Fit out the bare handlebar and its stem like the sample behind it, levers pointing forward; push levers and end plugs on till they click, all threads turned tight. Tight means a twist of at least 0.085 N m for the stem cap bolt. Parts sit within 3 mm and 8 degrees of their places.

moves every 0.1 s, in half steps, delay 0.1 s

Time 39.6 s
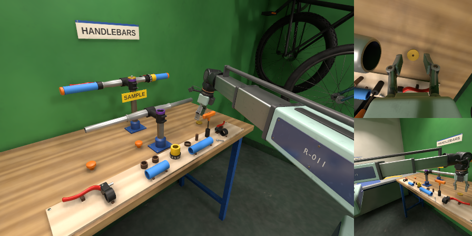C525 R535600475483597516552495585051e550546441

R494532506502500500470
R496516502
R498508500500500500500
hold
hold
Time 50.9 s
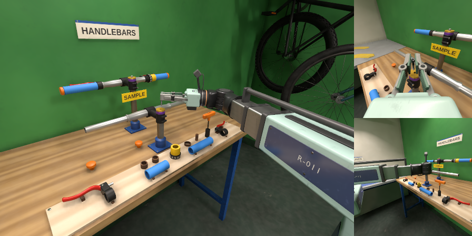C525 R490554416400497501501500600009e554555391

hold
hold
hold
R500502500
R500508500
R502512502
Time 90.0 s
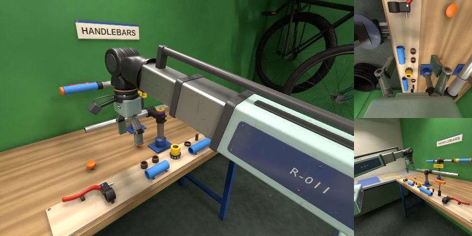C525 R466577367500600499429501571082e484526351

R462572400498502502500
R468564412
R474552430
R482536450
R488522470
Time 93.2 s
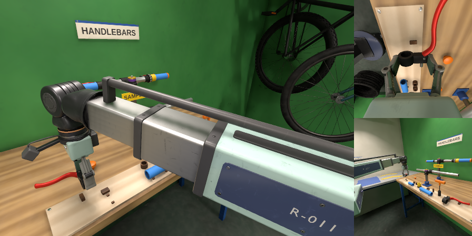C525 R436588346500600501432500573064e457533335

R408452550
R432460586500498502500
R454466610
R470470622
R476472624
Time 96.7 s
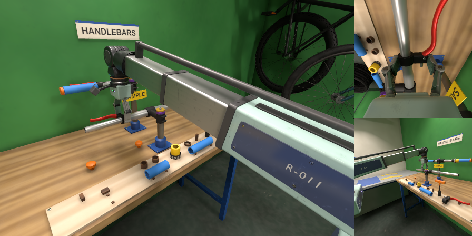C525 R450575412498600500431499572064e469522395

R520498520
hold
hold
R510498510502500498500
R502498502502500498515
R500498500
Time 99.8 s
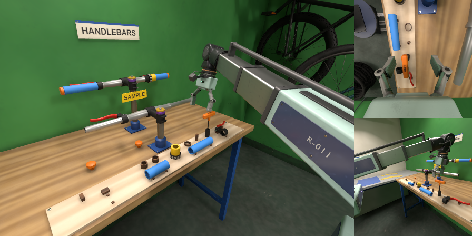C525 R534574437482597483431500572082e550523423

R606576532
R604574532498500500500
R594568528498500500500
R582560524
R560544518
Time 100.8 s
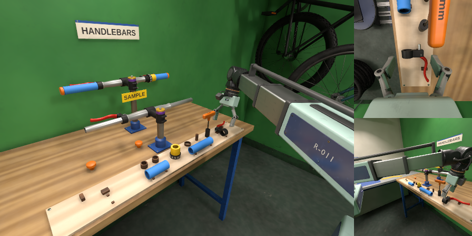C525 R560593445481596481431501572082e573540431

R498516494502500500500
R494534490504500502500
R492550486
R490554488504500502500
R492544490
R494534494502500500469
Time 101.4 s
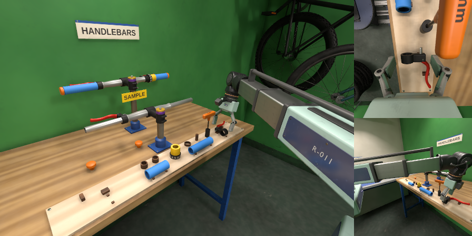C525 R558601443480597483431499572082e572547428

R496518496
hold
hold
hold
hold
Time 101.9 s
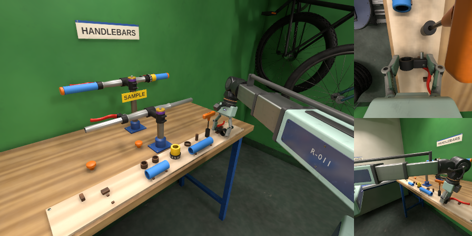C525 R558604443480597484431498572064e571549427

hold
hold
R500484500
R498468504
R486450522
R470442546
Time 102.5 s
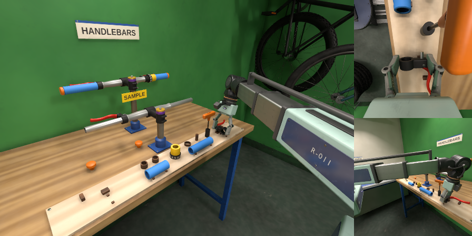C525 R558601443481597484431498572064e571547427

R456438570
R446436586
R442436596
R438440600
R438446602
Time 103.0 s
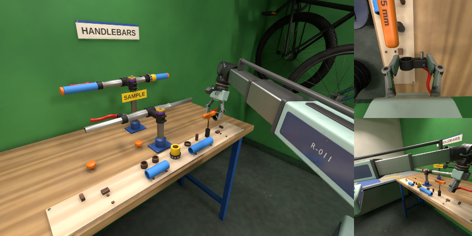C525 R548588458481597484431499572064e564536441

R436454604
R430460600
R426462592500500500500
R420464570498502500500
R420466542
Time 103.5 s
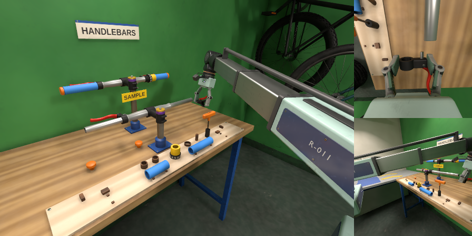C525 R533578480481597483431499572064e549526465

R432476514
R452486494500500500500
R472494488
R488498492
hold
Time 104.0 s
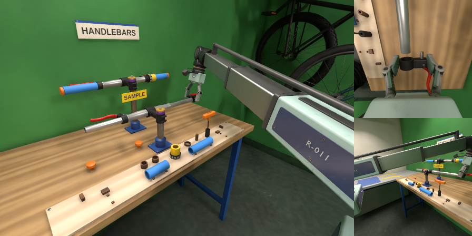C525 R523575481481597483431500573064e540523467

hold
hold
R494500494502500498500
R486500486
R482500482504500498500
R482500482
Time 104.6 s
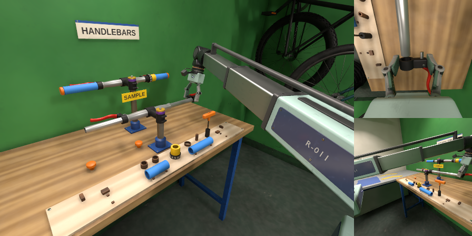C525 R521575479482597484431499573064e538523465

R480500480
R472500474
R458500460
R442500444
R424500428
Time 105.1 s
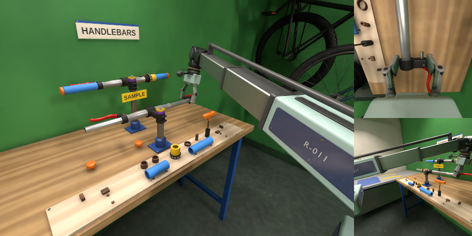C525 R514575473482597484431499573064e532523458

R414500418
R414498416
R418498422
R434498436
R450500452
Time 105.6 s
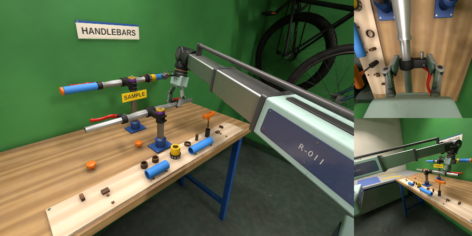C525 R497575457482597485431499573064e517523443

R466500466
R476500476
R480500482
R484500484
R480500482
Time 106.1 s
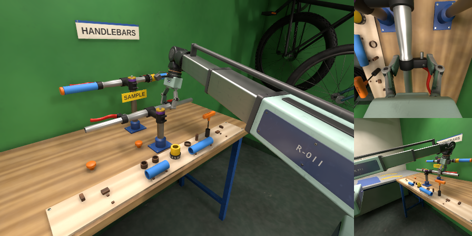C525 R493575453482597484431499573064e513523439

R478500478
R478500478498502502500
hold
R480500480
hold
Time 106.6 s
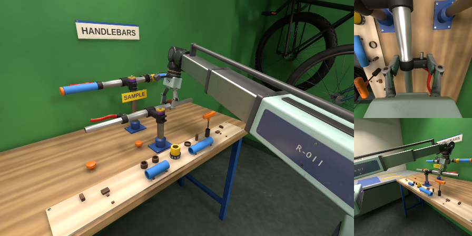C525 R492575452483597486432499574064e512523437

hold
R490500490498498502500
R500500498500500500515
R502500500
hold
hold
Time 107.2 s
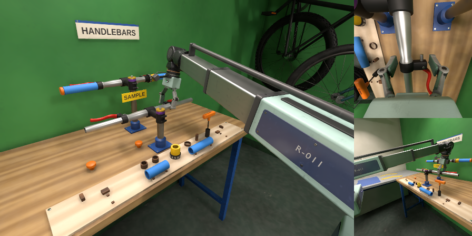C525 R492575451483598486432499573079e512523437

R504498504
R504482504
R508464502500500500475
R514446480508500492500
R520436452516500482500
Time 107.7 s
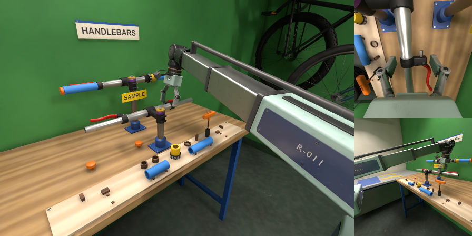C525 R494571452484598487432499574067e513519437

R524436416528500470500
R528444392534500462500
R532458378540500458500
R538472372540500458500
R542490370530500468500
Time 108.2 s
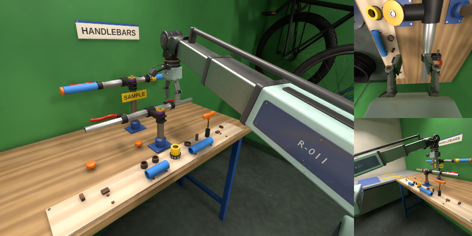C525 R499560431508599510432499573054e507510405

R546510370520500478500
R546534374510500488500
R540554378508500490500
R524572390512500484500
R506584404520500476500
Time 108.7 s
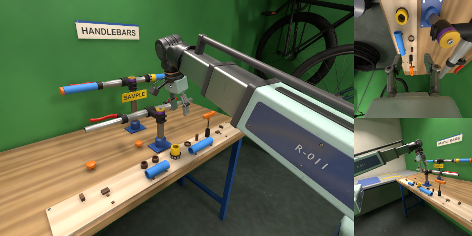C525 R507565408519596520432499573054e510515380

R480596422530500464500
R460600438538500458500
R450594454540498458500
R450582464536498462500
R460560476526498472500
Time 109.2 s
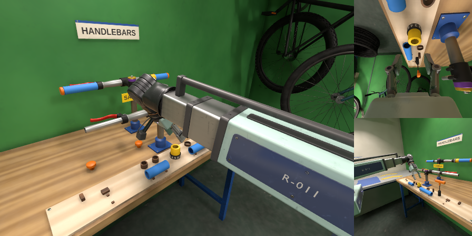C525 R502585393543581540432500573054e498538356

R470542484518500480500
R484524492
hold
hold
hold
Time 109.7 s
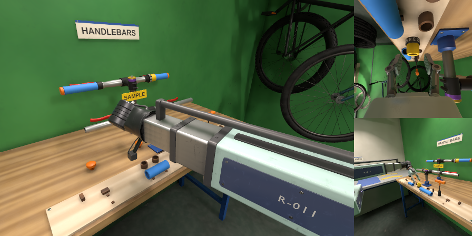C525 R497592390552571548431500573054e488551348

hold
R508512508
R518524518
R526536524
R528538526
R524534522
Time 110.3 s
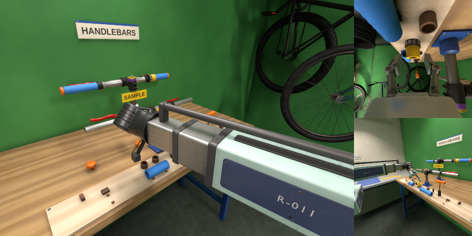C525 R500596394551571548431500573054e491555351

R518524516500500500469
hold
R504506504
hold
hold
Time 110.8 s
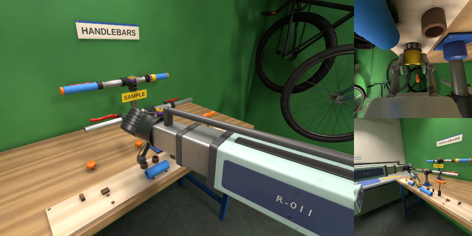C525 R503599396551571548431500573037e493558352

hold
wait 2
R502484502
R504464506498498504500
R510436522490496516500
R518416538484492530500
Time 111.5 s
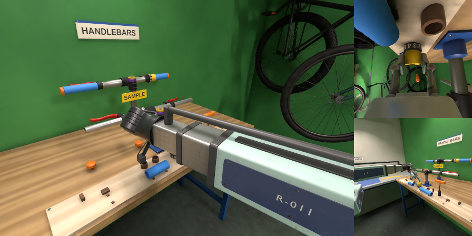C525 R503596396550572548431500572037e494553354

R524402554478488542500
R528394564474486548500
R530390568474484550500
R530388568472484552500
R532388570474484552500
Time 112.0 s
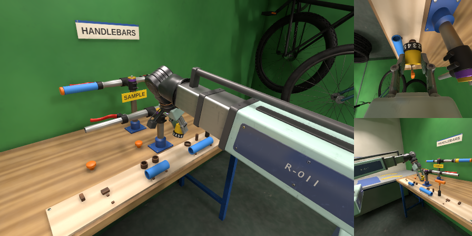C525 R507578406525589539427491568037e509531366

R534390572472484552500
R538400580474486550500
R544412590476486546500
R552428600480488538500
R556444608484490532500
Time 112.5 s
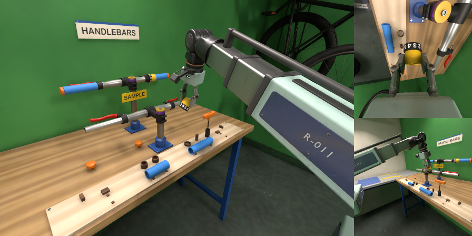C525 R516555424484597520426475563037e537507394

R562460614486492526500
R564472616488494524500
R564482620488494522500
R560492620488494522500
R552512622484492528500
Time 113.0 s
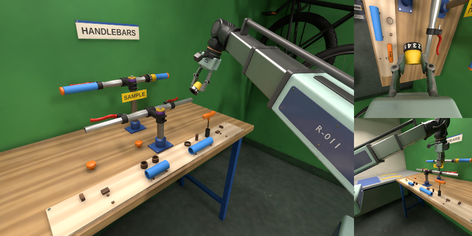C525 R529548447465593509428468561037e556502422

R540534620482492532500
R526558612478490540500
R512578604478488542500
R504592596476488544500
R498598588478488544500
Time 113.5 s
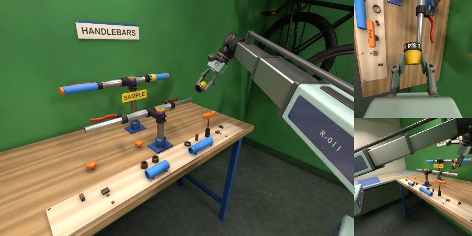C525 R535557471443582493433458561037e572518453

R494594578478488542500
R490584566480490536500
R482560538486492526500
R478536512
R482516494
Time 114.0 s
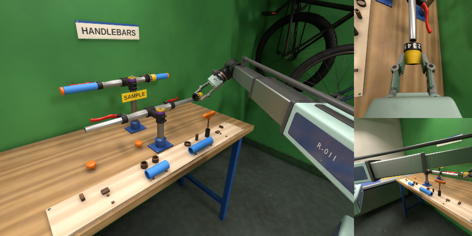C525 R533574485425562478440450563037e577541472

hold
hold
hold
hold
R492498492
R486498486
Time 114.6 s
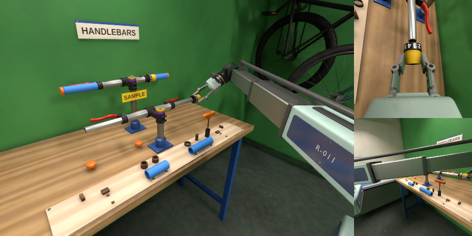C525 R532575484424561477440450563037e576541471

R482498482
R482498482
R482500482
R476500478
R462500464
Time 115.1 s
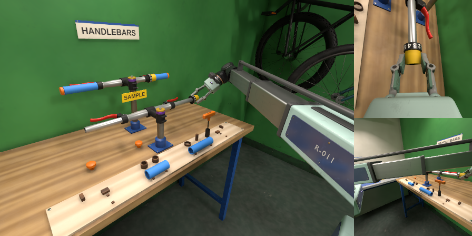C525 R528575480425562477440450563037e572541468

R446500448
R430500432
R420500422
R422500426
R430500434
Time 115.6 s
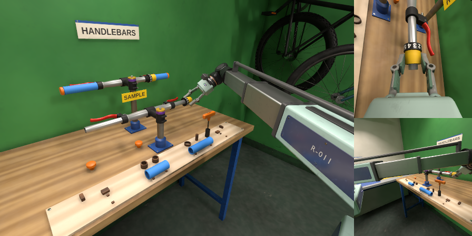C525 R517575470425562478440450563037e563541458

R448500450
R462500464
R474500476
R480500482
hold
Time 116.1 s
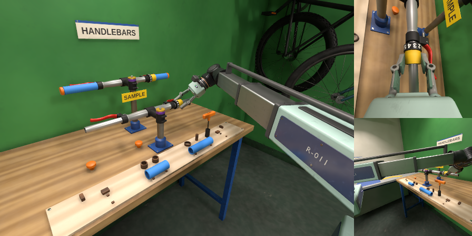C525 R506575459424562477440450563037e553541447

hold
hold
R498500498
R500500500500500500515
R502500500
hold
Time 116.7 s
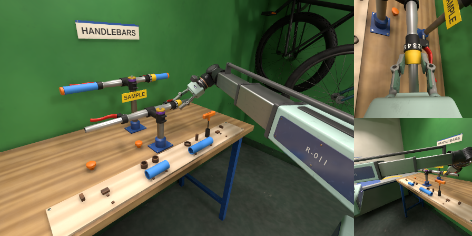C525 R505575459424561477441450563040e553541447

R502500502
R504498502
R512490504
R526476506500500498500
R542456498502502490500
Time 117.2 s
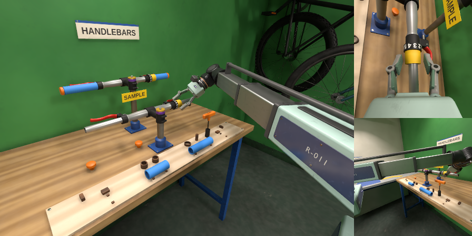C525 R506575459424562477441450563052e554541447

R556440486502504478497
R562432462504506462500
R564436440506508452500
R554468414508510448500
R542506396508510452500
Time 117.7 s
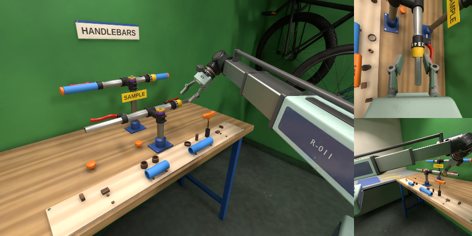C525 R518563453438577482433462564049e557521437

R530542388508508458500
R524562388506508462500
R522572390506508464500
R522576394506508462500
R524582400508508458500
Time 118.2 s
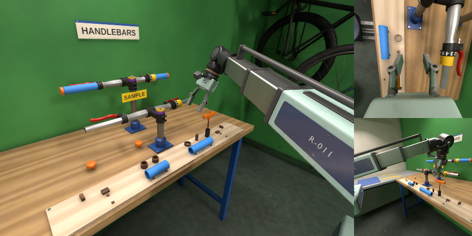C525 R524572430463592489429479567049e551525410

R526584410510510454500
R526580424512510454500
R524572440512510458500
R520554458510508466500
R514538474506506476500
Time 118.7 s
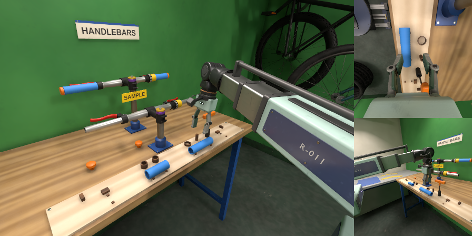C525 R529588414492600498430496571049e542535391

R508522486
R502510494502502494500
hold
hold
hold
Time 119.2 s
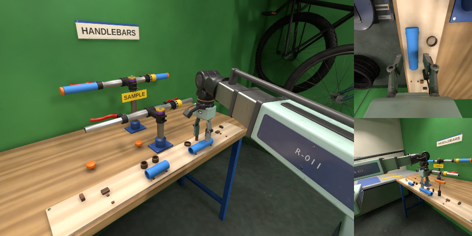C525 R530592411500600500431500573049e540538388

hold
R500518500
R500536500
R502552500
R502556500
R500546500
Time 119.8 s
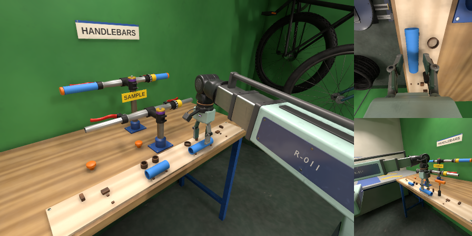C525 R530598411500600500431500573049e540543388

R500534500500500500481
hold
R500508500
hold
hold
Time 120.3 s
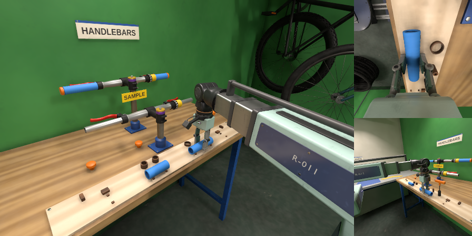C525 R530603411500600500431500573031e540547388

hold
R500484500
R494464496
R470450484
R442446468
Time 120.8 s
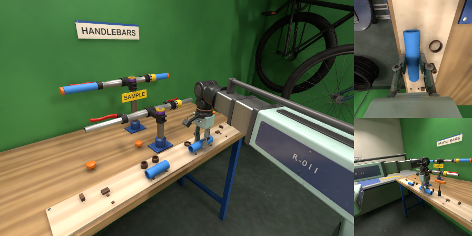C525 R529599410500600500432500573030e539543387

R412450452
R396454442
R386458438
R382460436
R380462436
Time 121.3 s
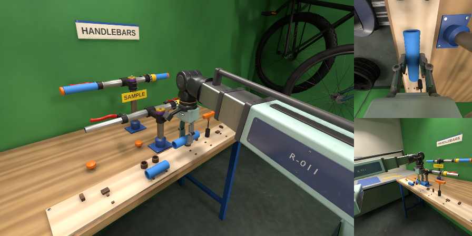C525 R511590401501600500431500573030e526537380

R380464436
R378468438
R376472440
R374478440
R372484442
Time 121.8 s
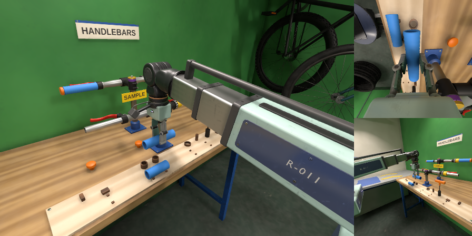C525 R483583387501600500431500573030e499530369

R372488444
R370490444
R370492446
R370494446
R370494446
